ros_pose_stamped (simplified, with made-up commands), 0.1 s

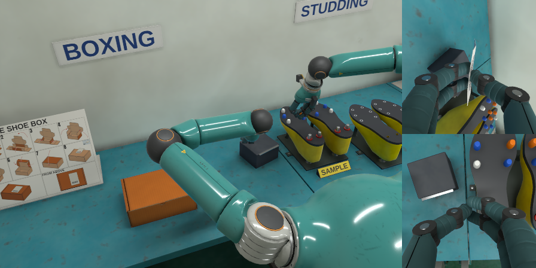R 562 -164 234, 34 0 -94, 0 -100 0, 0, tips 0 -4 145, 12 5 146, -12 4 146. L 565 47 210, 71 -14 -69, 65 -24 72, 0, tips 0 8 144, 12 -3 145, -12 -4 145. Base. Camera -344 478 949, 77 -23 -59, -32 -95 -6
right_pose: {position: {x: 0.5622, y: -0.1642, z: 0.2336}, orientation: {x: 0.985, y: -0.001, z: 0.174, w: 0.000}}
right_gripper: {position: 0.0000}
right_thumb: {thumb_x: 0.0000, thumb_y: -0.0045, thumb_z: 0.1445}
right_index: {index_x: 0.0115, index_y: 0.0052, index_z: 0.1457}
right_middle: {middle_x: -0.0115, middle_y: 0.0035, middle_z: 0.1462}
left_pose: {position: {x: 0.5652, y: 0.0468, z: 0.2104}, orientation: {x: 0.739, y: 0.545, z: 0.269, w: 0.290}}
left_gripper: {position: 0.0000}
left_thumb: {thumb_x: 0.0000, thumb_y: 0.0079, thumb_z: 0.1442}
left_index: {index_x: 0.0115, index_y: -0.0030, index_z: 0.1454}
left_middle: {middle_x: -0.0115, middle_y: -0.0042, middle_z: 0.1446}
base: {forward: 0.0000, left: 0.0000, turn_left: 0.000}

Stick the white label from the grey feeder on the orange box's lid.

right_pose: {position: {x: 0.5622, y: -0.1646, z: 0.2338}, orientation: {x: 0.985, y: -0.001, z: 0.174, w: 0.000}}
right_thumb: {thumb_x: 0.0000, thumb_y: -0.0035, thumb_z: 0.1440}
right_index: {index_x: 0.0115, index_y: 0.0050, index_z: 0.1456}
right_middle: {middle_x: -0.0115, middle_y: 0.0013, middle_z: 0.1458}
left_pose: {position: {x: 0.5703, y: 0.0787, z: 0.1865}, orientation: {x: 0.779, y: 0.504, z: 0.207, w: 0.312}}
left_gripper: {position: 0.0002}
left_thumb: {thumb_x: 0.0000, thumb_y: -0.0178, thumb_z: 0.1285}
left_index: {index_x: 0.0115, index_y: 0.0151, index_z: 0.1352}
left_middle: {middle_x: -0.0115, middle_y: 0.0118, middle_z: 0.1356}
base: {forward: -0.0001, left: -0.0002, turn_left: 0.000}
